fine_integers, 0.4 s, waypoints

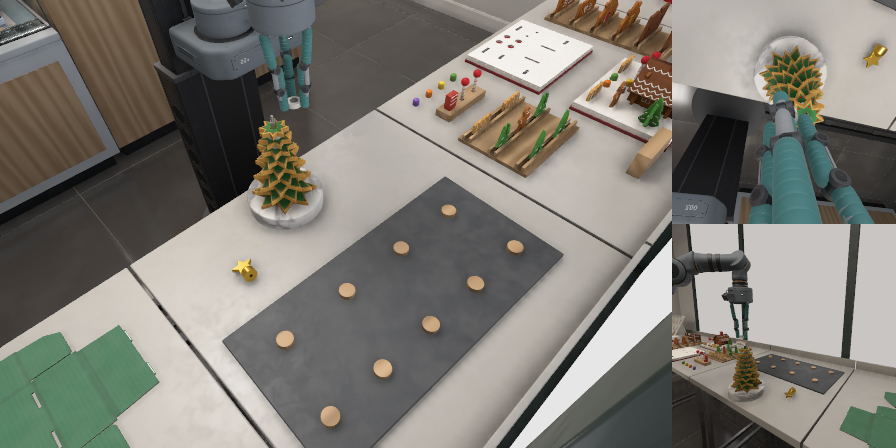R 491 -141 252, 1 0 -100, 85 -53 0, 25. Base. Camera 1045 -551 725, -48 43 -77, 70 72 -3
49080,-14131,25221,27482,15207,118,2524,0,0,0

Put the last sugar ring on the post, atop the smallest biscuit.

48094,-16111,25355,27101,15895,-43,1973,-1,-2,0
